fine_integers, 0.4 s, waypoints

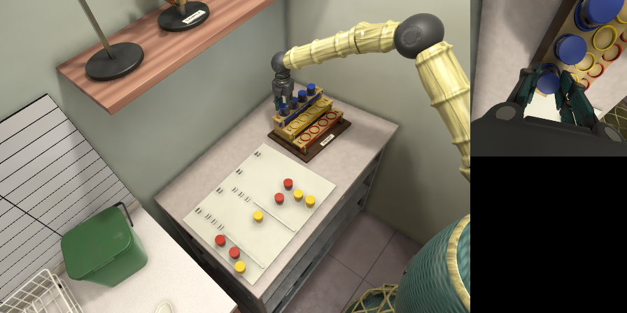R 896 -370 189, 0 0 -100, -99 -12 0, 36. Base. Camera 274 438 1123, 51 -38 -77, -74 -65 -16
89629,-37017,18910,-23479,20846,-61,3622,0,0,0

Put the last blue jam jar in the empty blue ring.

89555,-37069,18561,-23476,20839,-71,3253,7,1,0
